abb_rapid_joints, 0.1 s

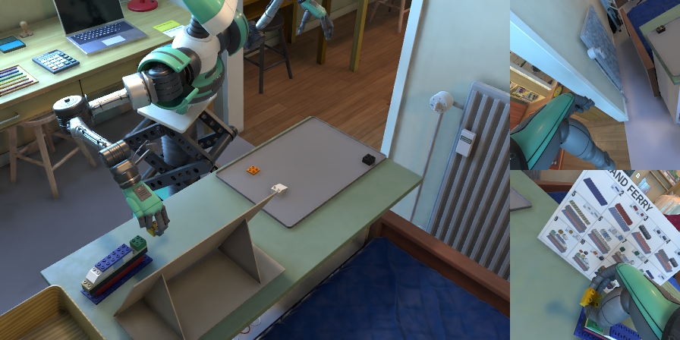R joints 114 136 -88 109 90 -65 -8, 266 -638 107, -1 0 -100, 94 -33 -1, 26, tips 15 26 124, 24 67 125, 6 66 125, -10 40 59, -21 39 53. L joints 7 56 56 129 75 -111 10, 362 436 210, 0 0 -100, -100 0 0, 96, tips 15 12 123, 21 -106 124, 4 -106 125, -13 -107 122, -28 -104 102. Torso joints 167. Base. Camera 876 -1442 1115, -29 71 -64, 92 38 1
T_ROB_R: MoveAbsJ [113.8,135.7,-88.4,109.5,90.5,-64.9,-8.0], vmax, fine, tool0;
T_ROB_R: g_MoveTo 25.6;
T_ROB_R: Set_thumb [15.4,25.9,123.9];
T_ROB_R: Set_index [23.6,66.6,124.9];
T_ROB_R: Set_middle [5.6,66.3,124.8];
T_ROB_R: Set_ring [-9.5,40.1,58.9];
T_ROB_R: Set_little [-21.1,39.5,53.4];
T_ROB_L: MoveAbsJ [7.2,55.8,56.0,129.1,75.1,-110.8,9.9], vmax, fine, tool0;
T_ROB_L: g_MoveTo 96.0;
T_ROB_L: Set_thumb [15.0,12.0,123.1];
T_ROB_L: Set_index [21.1,-105.7,124.2];
T_ROB_L: Set_middle [4.0,-106.2,125.3];
T_ROB_L: Set_ring [-12.5,-106.9,121.5];
T_ROB_L: Set_little [-28.1,-104.4,102.2];
Set_torso [166.6];
Set_base [0.0,0.0,0.0];

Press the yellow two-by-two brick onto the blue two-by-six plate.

T_ROB_R: MoveAbsJ [114.8,132.8,-86.0,98.8,94.8,-69.5,-19.0], vmax, fine, tool0;
T_ROB_R: g_MoveTo 10.8;
T_ROB_R: Set_thumb [18.3,57.4,111.8];
T_ROB_R: Set_index [21.7,50.9,119.9];
T_ROB_R: Set_middle [5.2,50.7,118.6];
T_ROB_R: Set_ring [-10.4,40.0,57.3];
T_ROB_R: Set_little [-20.9,40.2,52.4];
T_ROB_L: MoveAbsJ [6.8,55.4,55.8,129.3,74.6,-110.6,9.7], vmax, fine, tool0;
Set_torso [169.1];
Set_base [0.1,0.0,0.0];
